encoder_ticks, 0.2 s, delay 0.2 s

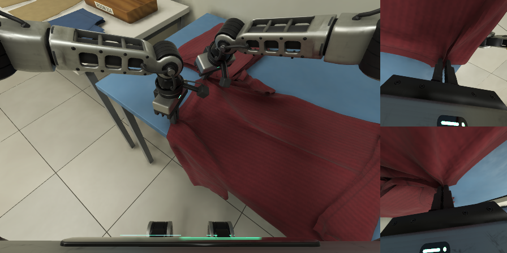R joints 86 19 -106 71 -103 48 -147, 604 -53 852, 41 21 -89, -45 89 0, 3. L joints 86 20 -107 91 -94 71 -41, 434 50 824, 0 0 -100, -91 41 0, 7. Torso joints 398. Base. Head 0 56. Camera 111 0 1259, 56 0 -83, 0 -100 0
3025,2265,838,2858,873,2596,378,3,3027,2274,827,3089,975,2860,1579,7,398,0,0,2048,2049,2686

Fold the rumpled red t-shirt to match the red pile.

3011,2205,851,2768,871,2575,365,2,3025,2293,832,3036,991,2861,1505,7,398,0,0,2048,2049,2686
